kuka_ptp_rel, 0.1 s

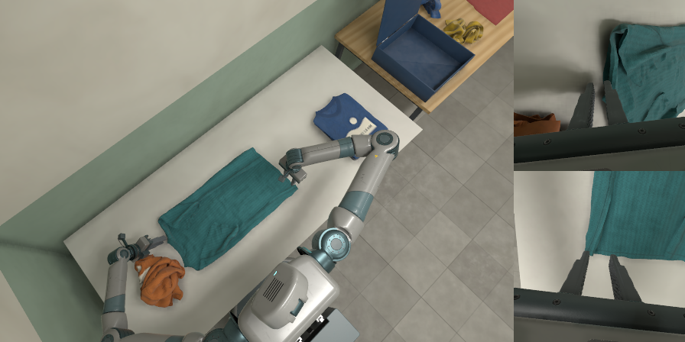R joints 99 79 -119 132 78 -74 -35, 399 -409 962, 0 0 -100, 100 0 0, 37. L joints 54 47 -75 80 103 -59 18, 621 235 825, 0 -58 -82, 0 -82 58, 18. Torso joints 802. Base. Camera 131 36 2425, 26 -23 -94, -67 -74 -1

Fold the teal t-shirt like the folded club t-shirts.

L: PTP_REL {A1 2.05, A2 0.73, A3 -1.18, A4 2.56, A5 -3.07, A6 -1.15, A7 4.12}
L: GRIP(24.2)
